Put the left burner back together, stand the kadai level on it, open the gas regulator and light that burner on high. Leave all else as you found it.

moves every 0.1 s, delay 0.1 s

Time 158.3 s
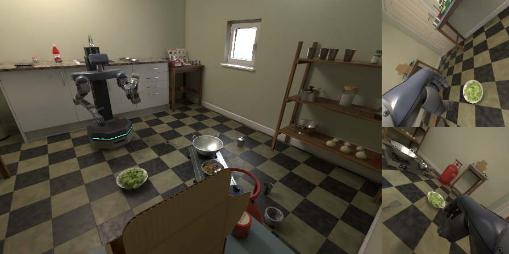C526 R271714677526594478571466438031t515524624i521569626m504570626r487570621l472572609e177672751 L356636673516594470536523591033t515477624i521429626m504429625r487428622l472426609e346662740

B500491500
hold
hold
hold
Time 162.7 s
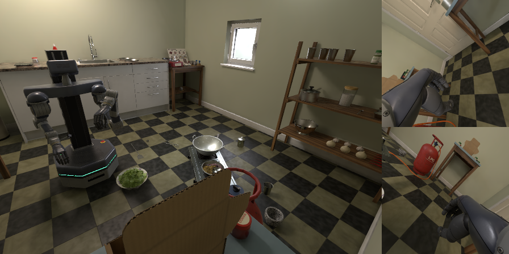C526 R274714513524594476567466434031t515524624i521569626m504570626r487570621l472572609e183672591 L359636505514594469540523589033t515477624i521429626m504429625r487428622l472426609e352662573

B555456497
B553458497
B551459497
B550460497
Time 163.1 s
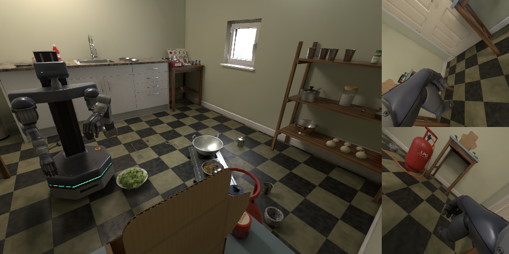C526 R274714483524594476567466434031t515524624i521569626m504570626r487570621l472572609e184672562 L358636474514594469541523588033t515477624i521429626m504429625r487428622l472426609e353662541

B548461497
B546463498
B544465498
B541467498
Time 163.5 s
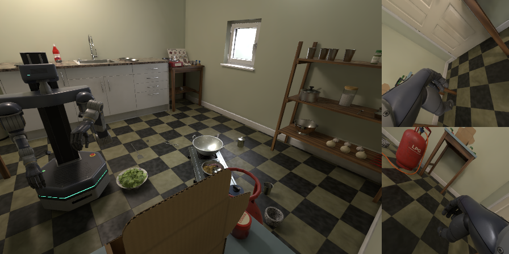C526 R274714456524594476566466433031t515524624i521569626m504570626r487570621l472572609e184672536 L358636446514594469542523588033t515477624i521429626m504429625r487428622l472426609e353662514

B538469497
B536472498
B533474498
B530476498
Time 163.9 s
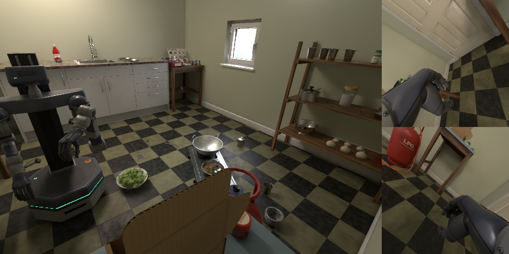C526 R274714435524594476566466433031t515524624i521569626m504570626r487570621l472572609e185672515 L358636425514594469542523588033t515477624i521429626m504429625r487428622l472426609e353662492

B526479498
B523481499
B520484499
B517487499
